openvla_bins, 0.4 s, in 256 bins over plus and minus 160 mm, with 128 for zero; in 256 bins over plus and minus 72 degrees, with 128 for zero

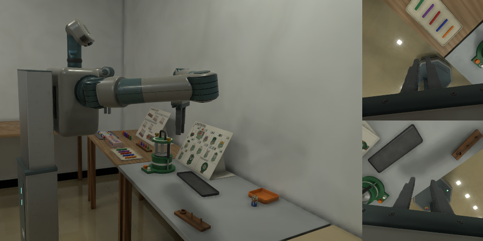R -6 52 1355, -4 98 17, -31 15 -94, 38. L -486 -57 1887, -5 99 16, 98 7 -18, 16. Base. Camera 1348, 4 -99 -16

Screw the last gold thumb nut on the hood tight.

130 129 122 128 126 128 76 128 128 128 128 128 128 32 128 128 128
